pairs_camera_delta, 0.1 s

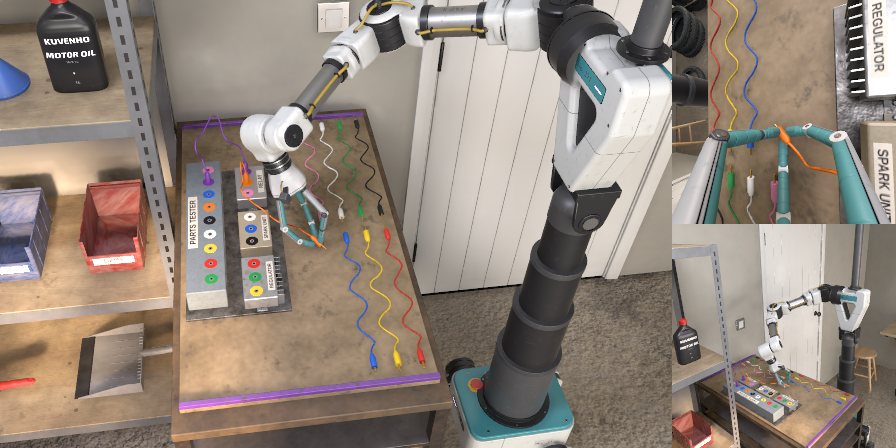R -47 36 1673, 37 78 51, -82 2 56, 9, tips 0 -13 197, 9 4 198, -10 4 198. Base. Camera 1229, 2 -72 -70

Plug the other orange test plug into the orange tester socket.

position x=-7 y=-40 z=-29 rotation rx=+1.7 ry=-4.6 rz=+0.8 grip=-9 thumb thumb_x=+0 thumb_y=+9 thumb_z=-3 index index_x=-19 index_y=-9 index_z=-9 middle middle_x=+17 middle_y=-8 middle_z=-7 | base forward=+0 left=+0 turn_left=+0.0
